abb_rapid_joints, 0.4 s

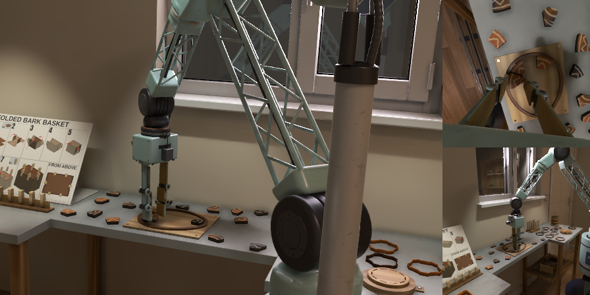R joints 40 36 108 0 36 -20, 588 -476 52, 0 0 -100, -35 -93 0, 46. Torso joints 17. Base. Camera -63 946 586, 29 -93 -21, -95 -31 5
MoveAbsJ [40.4,36.2,107.5,-0.2,36.5,-19.5], vmax, fine, tool0;
g_MoveTo 46.4;
Set_torso [16.8];
Set_base [0.0,0.0,0.0];

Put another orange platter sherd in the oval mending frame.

MoveAbsJ [40.4,36.8,107.8,0.0,35.5,-19.7], vmax, fine, tool0;
g_MoveTo 42.3;
Set_base [-0.1,0.0,0.0];
